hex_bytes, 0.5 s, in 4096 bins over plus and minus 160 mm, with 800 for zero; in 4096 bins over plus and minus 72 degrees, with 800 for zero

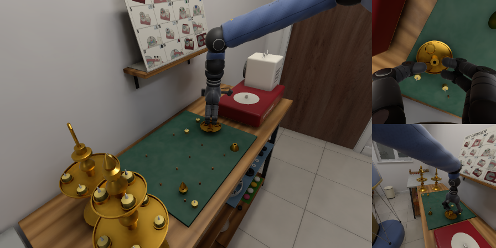R 93 531 799, -4 100 0, -13 0 -99, 31, tips 0 -27 159, 15 26 160, -15 26 160. Base. Camera 1373, -3 57 82, 100 5 0

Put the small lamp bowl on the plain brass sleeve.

8128118C1800800800D7880082D7F38007E57F48007E77F2800800800
